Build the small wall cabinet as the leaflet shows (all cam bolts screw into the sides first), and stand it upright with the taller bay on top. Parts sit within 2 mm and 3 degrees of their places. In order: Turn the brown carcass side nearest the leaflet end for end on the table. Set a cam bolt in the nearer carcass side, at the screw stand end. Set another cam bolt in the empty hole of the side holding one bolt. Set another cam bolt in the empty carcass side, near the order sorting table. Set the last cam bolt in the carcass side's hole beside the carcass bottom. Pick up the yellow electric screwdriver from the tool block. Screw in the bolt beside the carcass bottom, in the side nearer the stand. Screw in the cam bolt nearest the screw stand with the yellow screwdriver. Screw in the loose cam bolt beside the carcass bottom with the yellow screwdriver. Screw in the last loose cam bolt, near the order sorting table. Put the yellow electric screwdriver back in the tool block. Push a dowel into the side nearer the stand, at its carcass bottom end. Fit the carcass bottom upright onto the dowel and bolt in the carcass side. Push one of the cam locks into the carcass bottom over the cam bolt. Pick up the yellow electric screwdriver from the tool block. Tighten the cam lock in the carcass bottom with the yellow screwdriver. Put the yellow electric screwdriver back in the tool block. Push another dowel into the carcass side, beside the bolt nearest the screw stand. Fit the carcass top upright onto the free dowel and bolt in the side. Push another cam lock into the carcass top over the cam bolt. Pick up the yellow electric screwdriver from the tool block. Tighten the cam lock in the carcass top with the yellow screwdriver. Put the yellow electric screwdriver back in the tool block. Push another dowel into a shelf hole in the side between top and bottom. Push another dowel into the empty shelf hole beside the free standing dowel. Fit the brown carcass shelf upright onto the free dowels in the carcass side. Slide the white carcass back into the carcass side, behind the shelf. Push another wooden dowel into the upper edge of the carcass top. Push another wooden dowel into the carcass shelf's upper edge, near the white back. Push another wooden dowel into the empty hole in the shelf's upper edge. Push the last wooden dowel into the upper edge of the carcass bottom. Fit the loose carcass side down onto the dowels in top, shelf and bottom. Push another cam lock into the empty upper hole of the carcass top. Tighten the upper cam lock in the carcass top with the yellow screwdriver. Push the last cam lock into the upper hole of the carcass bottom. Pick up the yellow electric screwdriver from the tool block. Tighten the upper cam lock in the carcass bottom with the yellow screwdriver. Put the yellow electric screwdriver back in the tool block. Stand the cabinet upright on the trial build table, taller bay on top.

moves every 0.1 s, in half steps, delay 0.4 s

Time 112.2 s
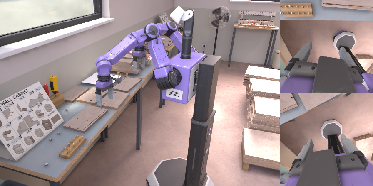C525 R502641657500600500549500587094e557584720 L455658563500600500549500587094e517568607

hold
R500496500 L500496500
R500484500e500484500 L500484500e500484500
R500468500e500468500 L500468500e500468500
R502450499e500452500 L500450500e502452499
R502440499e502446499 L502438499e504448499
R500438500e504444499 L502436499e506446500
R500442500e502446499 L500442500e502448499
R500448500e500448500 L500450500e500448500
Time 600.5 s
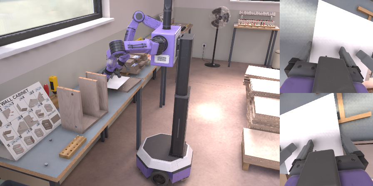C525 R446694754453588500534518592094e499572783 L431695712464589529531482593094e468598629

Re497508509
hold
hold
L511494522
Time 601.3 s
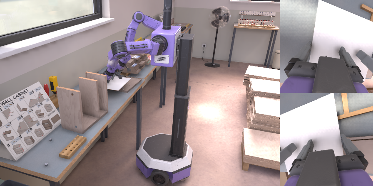C525 R448695750453588500534518592094e499573782 L433695707464589529531482593094e471598625

R507496443e494516506 L522494491
R509494441e493516504 L524496488
R508494439e492520507 L526496488
R508494439e490522509 L527496485
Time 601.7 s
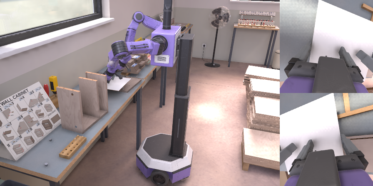C525 R449694748453588500534517593094e498573782 L434695705464589529531482593094e472598623

R509496436e490524503 L528496483
R512494431e490526501 L529494478
R516494424e489530497 L532496469
R520494416e487536500 L534496462
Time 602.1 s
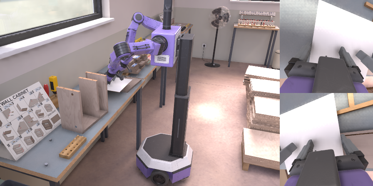C525 R451694742453588501534517593094e497575782 L436695700464589529531482593094e476598618

R520494412e487538493 L537496459
R519494414e487542493 L535496459
R518494417e489542491 L537496463
R516494419e489544491 L535496466
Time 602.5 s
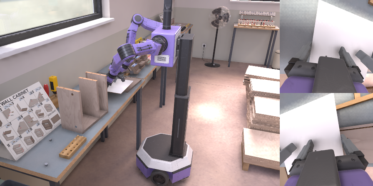C525 R455695733454589501534517593094e496579782 L440695690464589529531482593094e485600609

R516494424e491542490 L535496470
R513494429e491544492 L532496475
R512494433e492544496 L529496480
R511494436e492546496 L528496483
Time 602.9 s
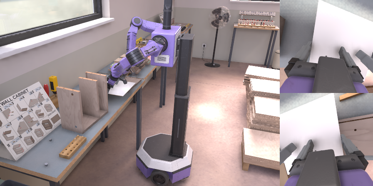C525 R459695724454589501534517593094e494584780 L444695681464588529532482593094e496603602

R509494436e494546494 L529498485
R508494439e494548495 L527498485
R507494441e496544495 L527500487
R507496443e498542492 L526500490
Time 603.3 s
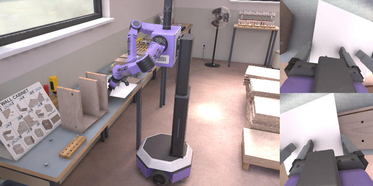C525 R463695715454589501534517593094e493590779 L448694673464588529532482593094e511611596

R508498445e500536485 L527502492
R506498446e502534485 L525502492
R506498446e501530483 L525502492
R505500448e502530480 L523504495
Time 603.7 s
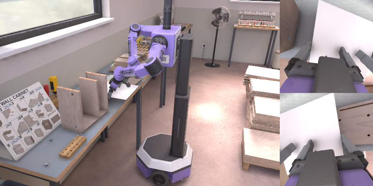C525 R465695709454589501534517593094e492597778 L450695667464588529532483593094e523614594

R504504453e502532487 L523508499
R501510458e503538489 L518516505e508496500
R499516463e504542492 L518522509e496494499
R497520465e504542492 L516526512e487488498
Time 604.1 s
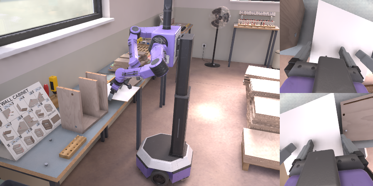C525 R468696704454589501534517593094e492602775 L453695661463588529532483593094e531616593

R498524467e505544494 L517528514e483490499
R497526470e506552498 L516532516e479494500
R495530472e509558503 L513536521e475500500
R495534477e511560507 L512538524
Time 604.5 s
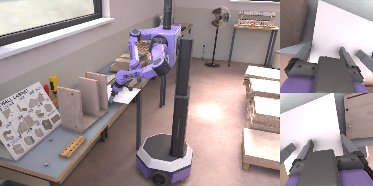C525 R469699700454589501534517593094e493608773 L454698658463588529532483593094e534615593

R495534477e513560507 L512538526
R493528477e512554505 L512532526
R493520479e511542501 L512524524
Re507526502
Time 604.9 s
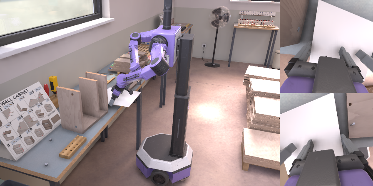C525 R470706699454589501534517593094e494618773 L455705656463588529532482593094e530614593

L512504524
hold
hold
hold
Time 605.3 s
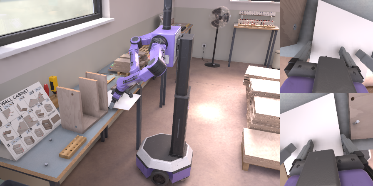C525 R470711699454589501534517593094e495624774 L455710656463588529532483593094e527615593

R497494484 L508498518
R499494490 L506498513
R501496497 L502498506
R501496504 L500498500
R502494508 L499494496
R502488512 L498488492
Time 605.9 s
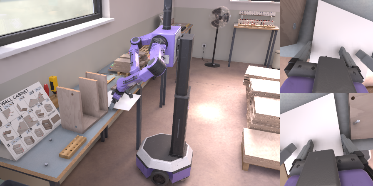C525 R470711699454589500534517593094e495625774 L455710656463588529532482593094e527615593

R502468508 L498468494
R499448504 L499450496
R501436502 L500438500
R500440500 L500440500
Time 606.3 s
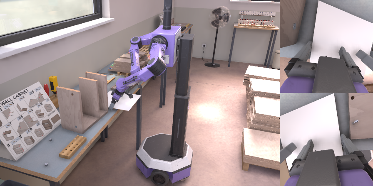C525 R470710699453588497533520592094e495625776 L455710656465588532532479592094e527614593

R500460500 L500458500
R500480500
hold
hold
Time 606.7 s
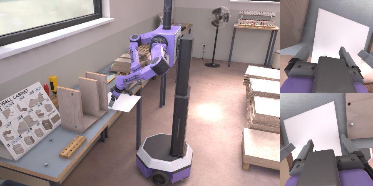C525 R470703700452588496532522592094e494620779 L455703655465588533532479592094e532613593

hold
R474484504497492497500 L517474515e511488501
R448466508494482494500 L536448527e534478500
R417444516488472489500 L559430519509494501500e575458506
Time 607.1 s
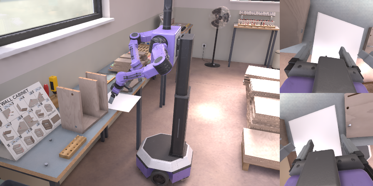C525 R470698700452588496532521592094e493616779 L455698655465588533532479592094e535613593

R409436518486466488500e502488573 L568434502518488503500e600444512
R427446515489472491500e503492556 L557456486518488503500e589444516
R456468508492484494500 L534480483514490504500e559462515
R479484500497492497500 L515498483509494503500e528478510
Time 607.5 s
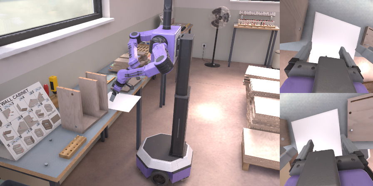C525 R465694701455589492527522594094e493615782 L458693658465588533532478592094e537611593

R483492499497496499500 L509504482509494501500e508472506
R485492500499496498500 L509506482506496500500e494456500
R487492504497496499500 L511504482506496500500e481442500
R489490504497496499500 L511502482507496502500e458420501
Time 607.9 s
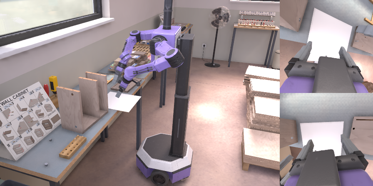C525 R454686703462590480515527595094e493614792 L467685656460583538527470592094e552603596

R489492504497496499500 L509504482507496502500e438410503
R488492502499494498500 L504506480505494503500e414402508
R486492502499494498500 L501508468501490504500e399398517
R486490502497494499500 L502506472503492503500e381400529
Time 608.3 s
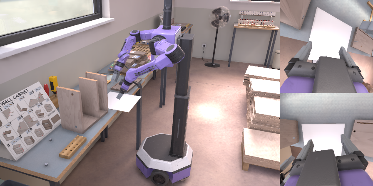C525 R451685703464591478512528595094e493613793 L469686653459582541524467591094e552596596

R488490502497496499500 L511504488509496501500e381420535
R489490504497496499500 L515504502513500500500e412452526
R487490504497496499500 L516504497511498501500
R482488504497494497500 L517512474516492503500
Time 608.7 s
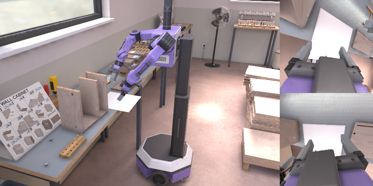C525 R449683704465591476510529595094e493613794 L469687648456580541521465591094e540579597

R474480504496490495500 L534526441532478507500
R470476505496488495500 L551540417549468510460
R476482503 L563548419561460512460e483586466
L565550442563458514471e482612464
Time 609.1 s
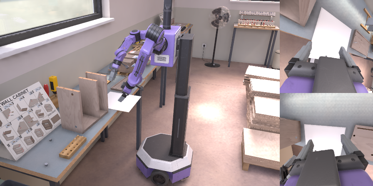C525 R446681704467591474507530595094e493613795 L471688647454577545520459589094e523569602

R497498499 L563550474564456516500e475630468
L559550509564456516500
L554548544564456516500
L549548575564458516500
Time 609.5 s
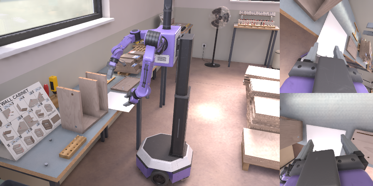C525 R442678705471591470503532595094e493612796 L479695635441559555507436577047e521576598

L545548601561458514500
L542546619557460514500
L539540624550464512500e508670565
L534532615541470510500
